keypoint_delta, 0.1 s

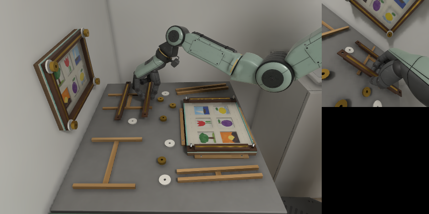R -75 491 779, 0 100 0, -100 0 4, 17, tips 19 38 149, 31 74 150, 8 74 150, -14 50 69. Base. Camera 1306, -2 58 81, 100 4 0

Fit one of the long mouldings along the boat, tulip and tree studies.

R512474487487500500516500499t502516496i499492497m499492497r500502499 B500500500
